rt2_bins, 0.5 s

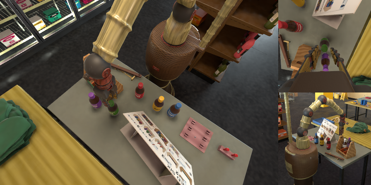R 660 -18 207, 0 0 -100, 96 27 0, 46. Base. Camera 795 222 812, -39 -22 -89, -60 79 6

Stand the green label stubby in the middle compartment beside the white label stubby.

0 129 125 100 128 128 128 166 128 128 128
